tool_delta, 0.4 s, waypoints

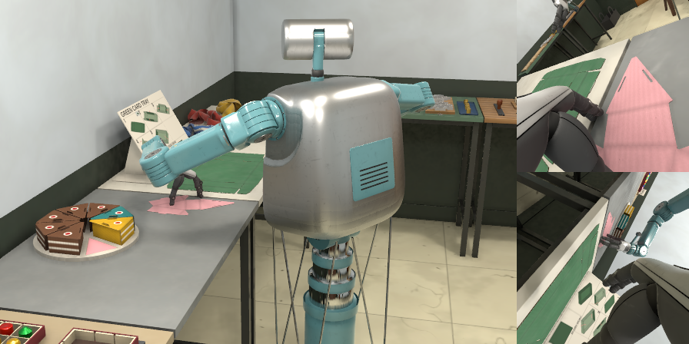R 126 686 2381, -75 34 57, -61 0 -79, 96, tips 15 -12 123, 21 106 124, 4 106 125. L -247 786 2088, 0 100 1, -75 1 -66, 96, tips 14 12 122, 21 -103 125, 4 -107 125. Base. Camera 1598, 0 31 95, 100 0 0

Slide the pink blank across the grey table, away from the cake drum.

R500500500t500500500i500499501m500500500 L559457502501501508500t502495501i501495498m500500500 B500500500
